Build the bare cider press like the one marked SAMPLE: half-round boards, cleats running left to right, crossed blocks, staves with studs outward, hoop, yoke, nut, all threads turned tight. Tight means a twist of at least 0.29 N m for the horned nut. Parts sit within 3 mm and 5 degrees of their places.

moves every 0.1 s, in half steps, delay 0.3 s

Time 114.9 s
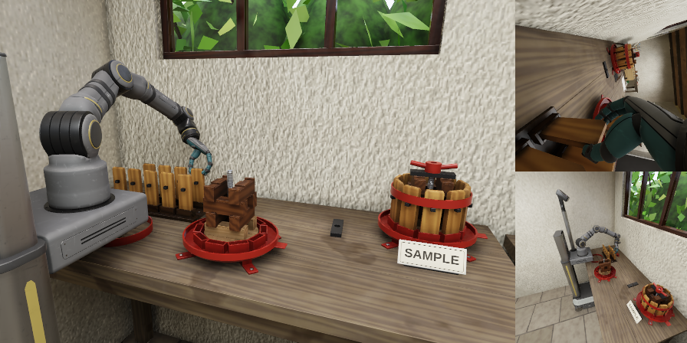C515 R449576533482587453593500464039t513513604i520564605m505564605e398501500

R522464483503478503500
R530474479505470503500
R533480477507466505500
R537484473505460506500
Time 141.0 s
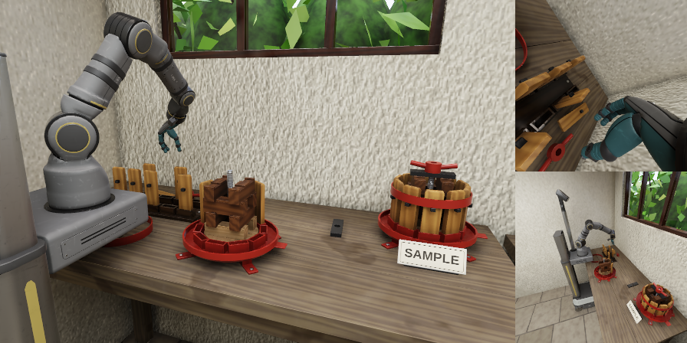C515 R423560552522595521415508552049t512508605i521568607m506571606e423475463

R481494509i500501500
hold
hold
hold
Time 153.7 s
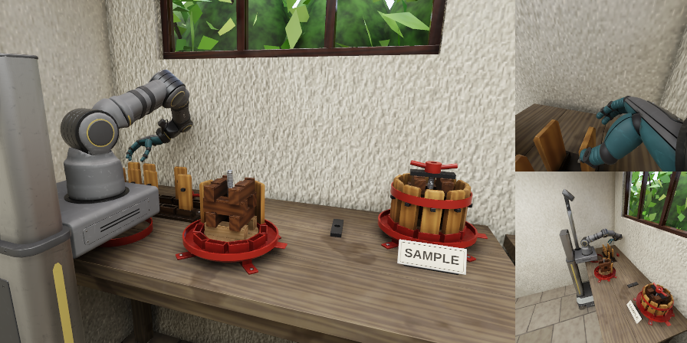C515 R388571560466572439412498547053t513507605i520572606m505572606e434507506

R502492506506516492500t500508500i500493500m500491500
R501492504509518489500t500512500i500489500m500488500
R502490506509526487500t500511500i500489500m500494500
R501490507513532481500t500504500i500495500m500495500
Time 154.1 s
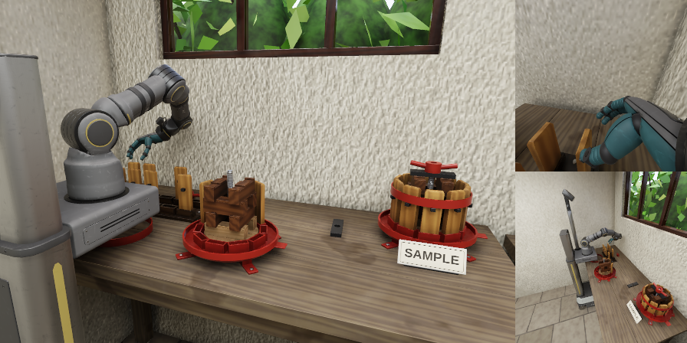C515 R388570561465575444415499553052t513507605i520572606m505571606e435504504

R498490507515544474500t500503500i499497500
R497492505515556466500t500503499i499496499m500496499
R495494504514566458500t500501500i500498500m500499500
R497498503510572454500t500501500
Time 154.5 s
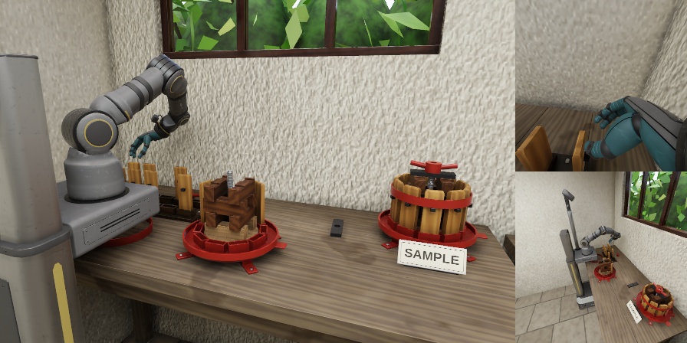C515 R388568562464581454424502564031t513518605i520561606m505562606e435497499

R496500501506574452500i500501500
R496500498505576454500
R496496493506570461500
R495492488508562467500
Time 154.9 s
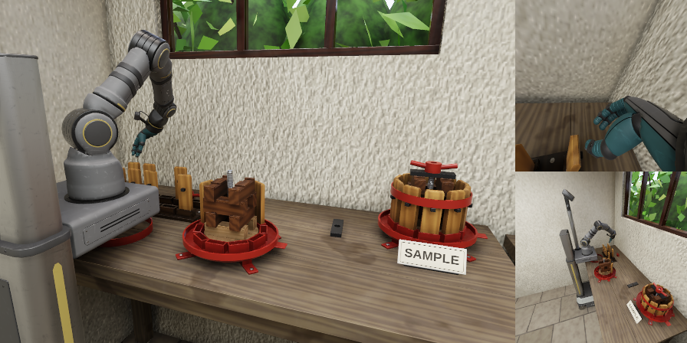C515 R388568564471592473453511588027t513519604i520559606m505559605e426481489

R497492484508556472500e412478465
R499492477512552474500
R502492466516550476500
R504496465517542480500
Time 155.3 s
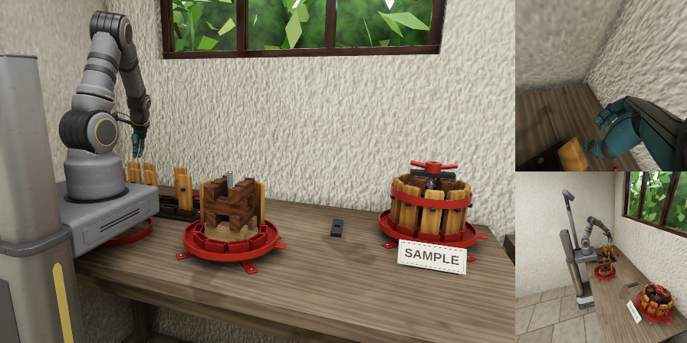C515 R387568563485598485497515599027t513519605i520559605m505559606e405471482

R503508473514530485500
R505516485509516489500
R502516493
R502506499502502499500
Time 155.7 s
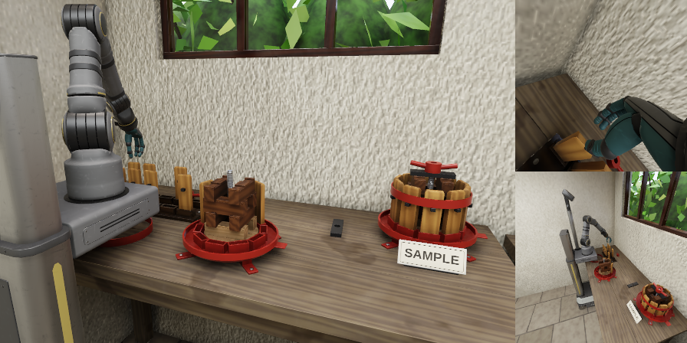C515 R387567558496600496528505596027t513519605i520559605m505559606e394468475

hold
hold
hold
R502516499
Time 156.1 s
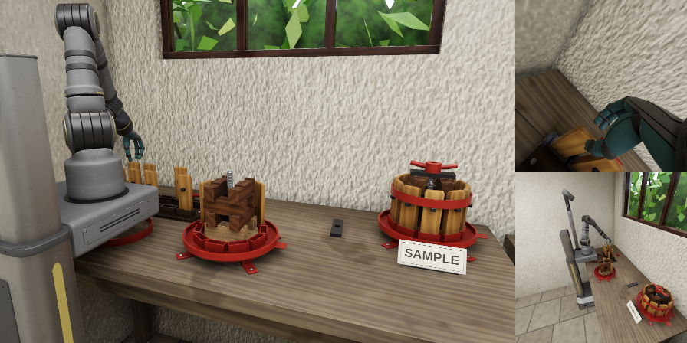C515 R388570556500600500534500594027t513519605i520559605m505559606e391469474

R502532499t500503500i500497500m500496500
R502546499t500505500i500495500m500494500
R503544500t500505500
R503530500t500505500i500495500m500494500
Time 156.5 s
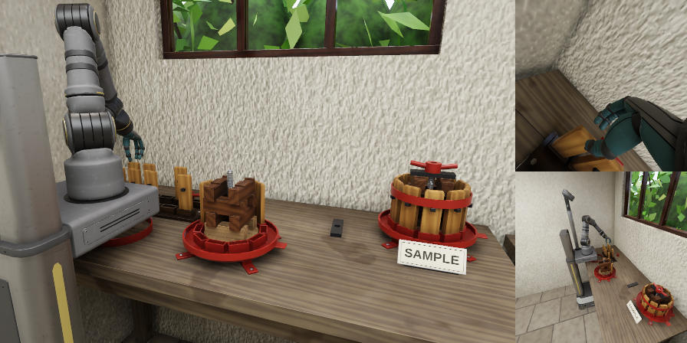C515 R388570556500600500534500594027t513519605i520559605m505559606e391469475

R503514500502498499500t500504500i500495500m500494500
Rt500504500i500495500m500494500
Rt500504500i500495500m500494499
Rt499500500i500494500m500499499
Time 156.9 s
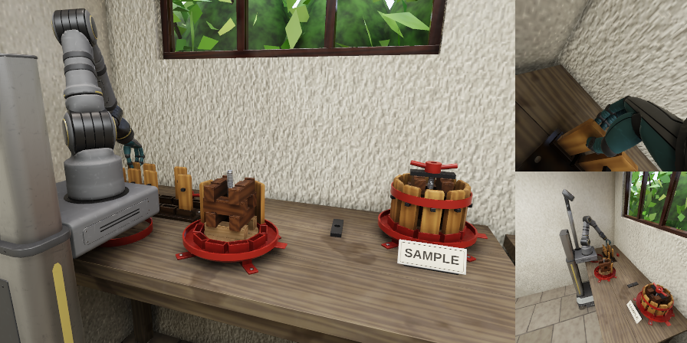C515 R388577556500600500534500594017t513524605i520554605m505553606e386471479

Rt500504499i500498500m500497499
Rt501513496i499496498m500494497
Rt502521493i498493497m499491496
Rt502522491i498491496m499490495
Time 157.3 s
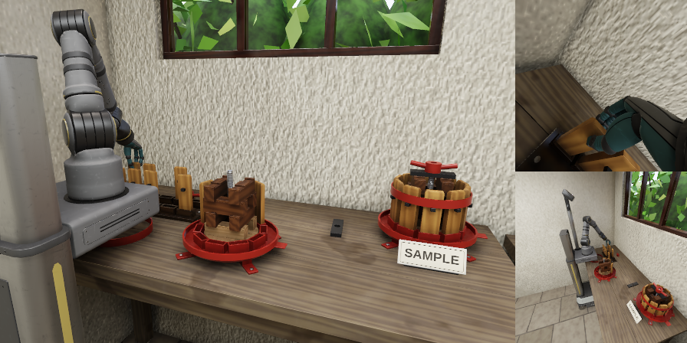C515 R388578556501600501534499594011t513525605i520549606m505549606e386471480

R500496500i498490496m499489495
R500482500t502521492
R501464502498502501500
R503450503496502501500
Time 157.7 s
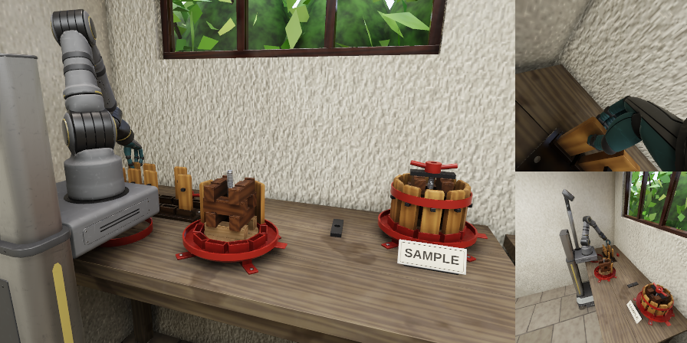C515 R388578556501600501534499594009t513528604i520549606m505549606e386471480

R502446506490504501500
R501450507480508501500
R498458507470510505500
R501464504464512510500
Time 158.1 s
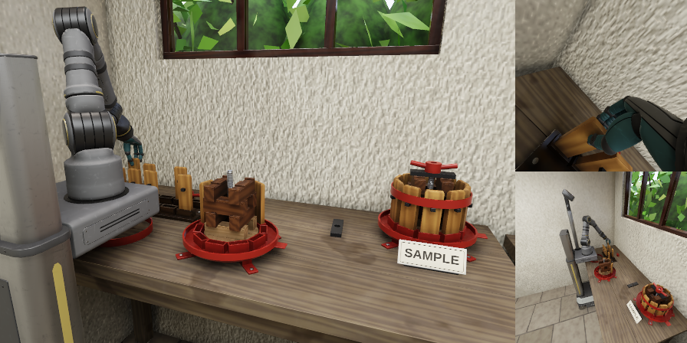C515 R388574556500600500534500594009t513528604i519549605m505548606e389470477

R507466502461512513500
R530456495459514517500
R554448485460512521500
R580450479467508523500
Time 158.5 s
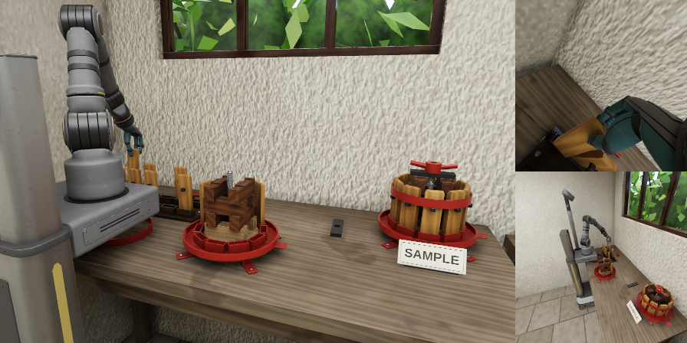C515 R387565557498599485540514591009t513528604i519549605m505548606e393469476

R598458476477502522500
R614472473484498519500
R624482469492496515500
R639492462496494511500
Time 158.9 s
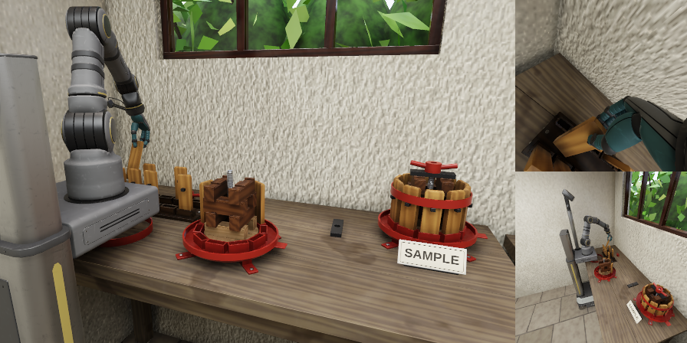C515 R394557554485592464543539582009t513528604i519549605m505548606e396469478

R649496453499492508500t501520492
R657502443502492506500
R658506435507492505500
R655510429511492501500
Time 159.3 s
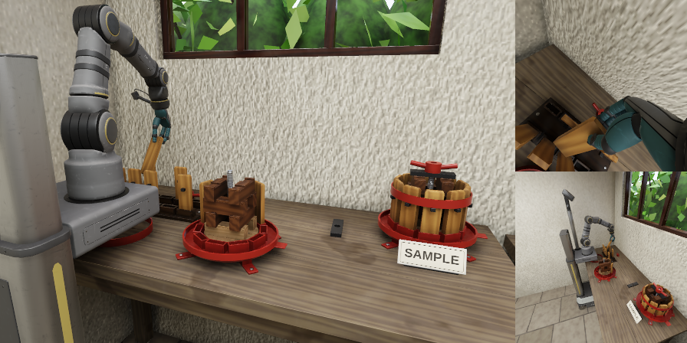C515 R415553549477587458537548579009t513528604i519549605m505548606e402469477

R652512422516494497500
R645514414520494493500
R640516405523496490500
R632518396528496486500
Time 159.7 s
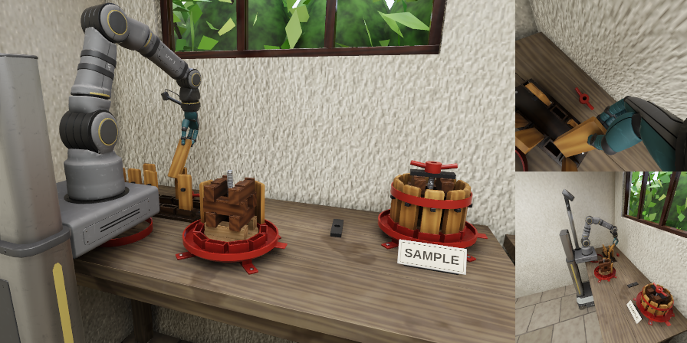C515 R442554539476588460532547583009t513528604i519549605m505548606e408469475

R626518389530498482500
R614518378533498480500
R603518368531500478500
R583520367530500477500
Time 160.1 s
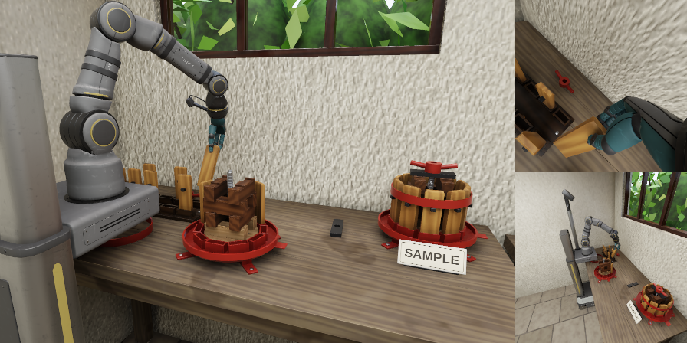C515 R464556525479593470531536588009t513528604i519549605m505548606e413469472

R563520374527500479500
R537520399520500483500
R518518429512500490500
R504514462
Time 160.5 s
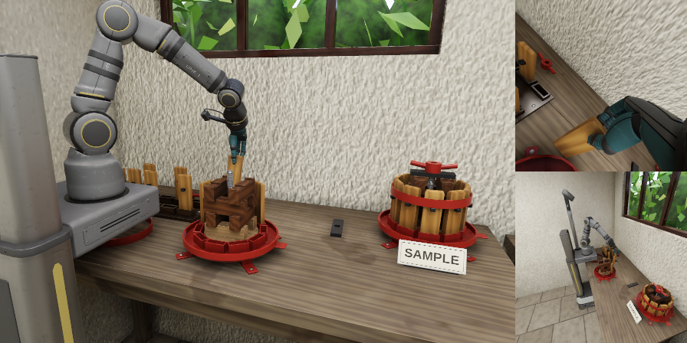C515 R485561502492599491534512593009t513528604i519549605m505548606e419469466

hold
R500500497
hold
hold
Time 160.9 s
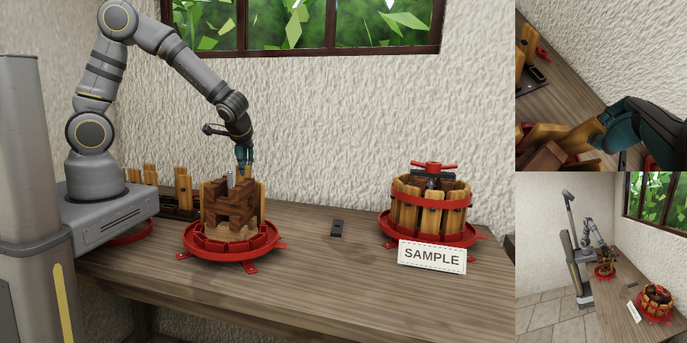C515 R490564487500600500535500594009t513528604i519549605m505548606e422470463

hold
Rt500520492
R500500503
hold
hold
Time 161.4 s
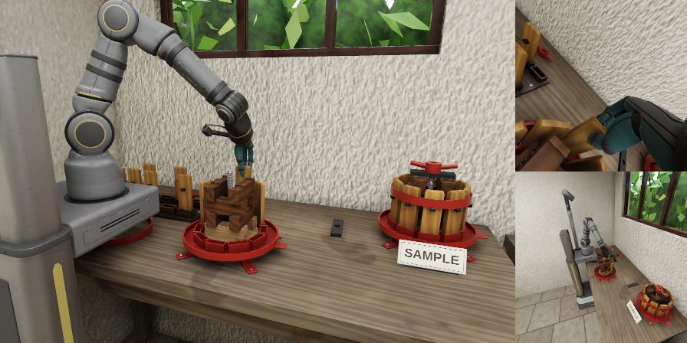C515 R490564487500600500535500594009t513528604i519549605m505548606e422470463

R500502500502498499500
R499504496502496496500
R496508493503494495500
R496510493503494495500
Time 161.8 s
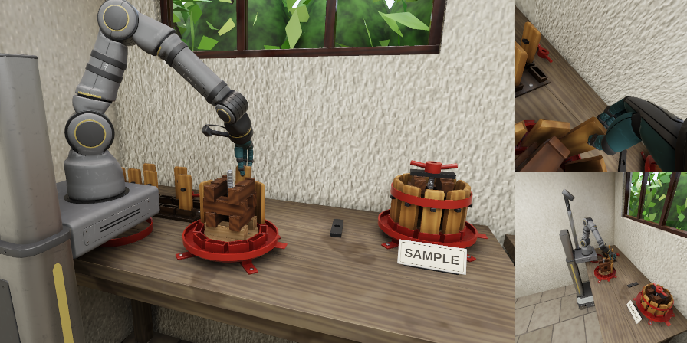C515 R490564487500600500535500594009t513528604i519549605m505548606e422470463

R498512494
R500512497502498499500
R500514500
R501514502
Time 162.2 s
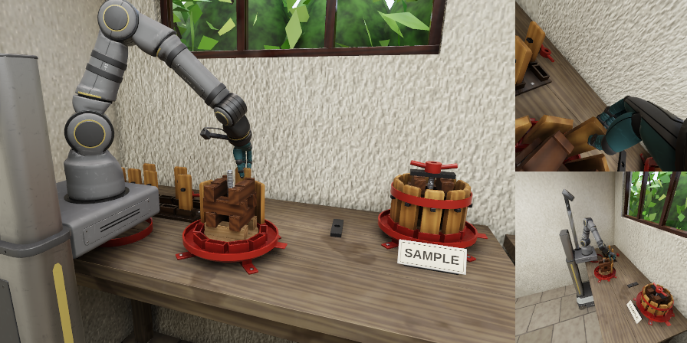C515 R490565486502600502532498595009t513528604i519549605m505548606e422470462

R498514501
R500512500
R500514500
R501514502
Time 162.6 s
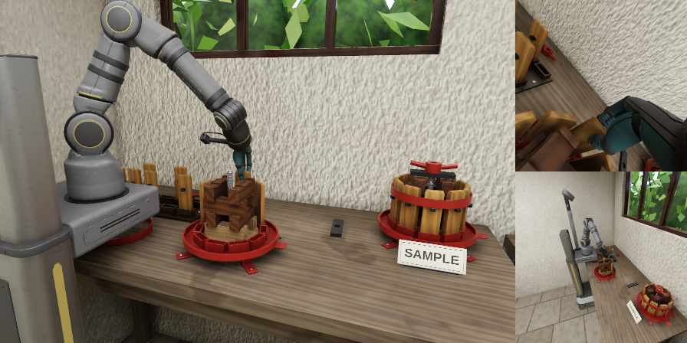C515 R490567486503600503531497595009t513528604i519549605m505548606e424471463

R501514502
R501514502
R500514500
R500514500
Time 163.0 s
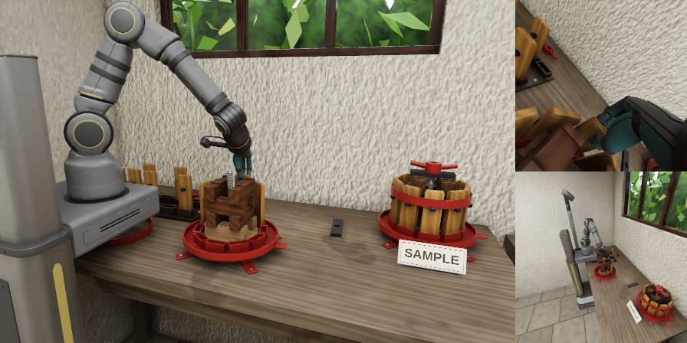C515 R490570486503600502531497595009t513528604i519549605m505548606e426471463

hold
hold
hold
Rt500511497i500494498m500494498
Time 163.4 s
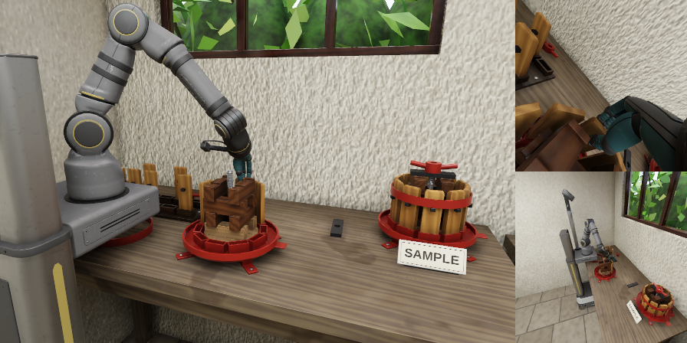C515 R490573486503600502531497595009t513528604i519549605m505548606e427472464

R500500503t500501500i500499500m500499500
Rt500499500i500501500m500501500
Rt500499500i499502500m500502500
Rt500499500i499503500m500502500
R500496500t500498500i500503500m500503500
R500476500t500495500i500506500m500507500
R500454500t500499500i501502500m500503500
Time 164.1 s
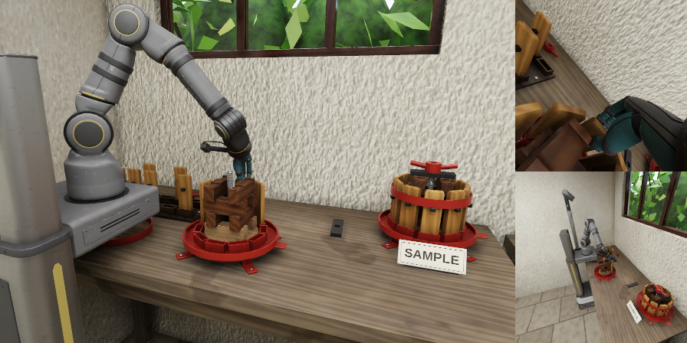C515 R490573486503600502531497595012t512525605i519550606m505550606e427472464

R497436505500496500500t500494500i501506500m500507499
R493430514500490503500t500490500i501510500m500510499
R478440535501472510500t500485500i500515500m500515500
R459454557502452517500t500486500i500515500m500515500
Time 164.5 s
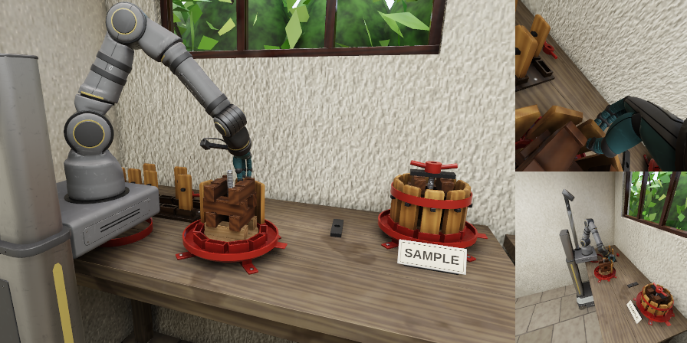C515 R490571486503600502531497595019t512523605i519554606m505554606e425471463

R432474580500432524500
R411488598496420530500
R394500610493412532500
R385506615491408532500
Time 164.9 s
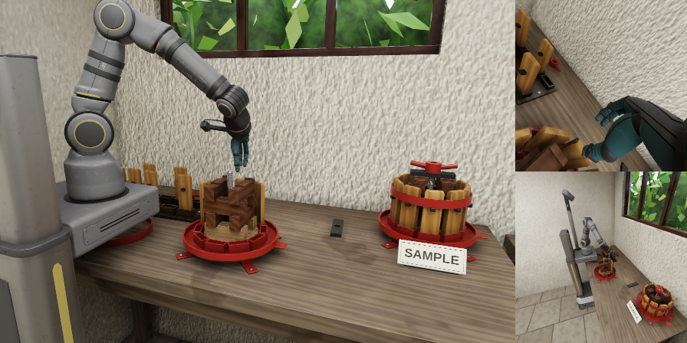C515 R486559490498600503518497598046t512510605i520568606m506569606e421469462

R380512618486408530500
R377516620482408529500
R375520619478410527500e518548598
R378522616477412522500
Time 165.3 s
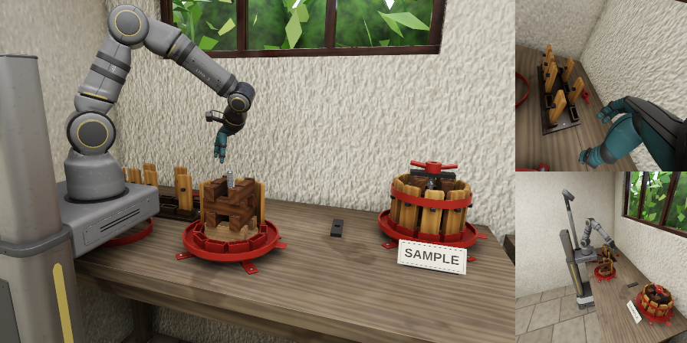C515 R469558508481598494468500595056t512505605i520573606m506574605e425472469

R391526603479422518500
R407530585482434513500
R436534558487456509500
R461536534491474505500
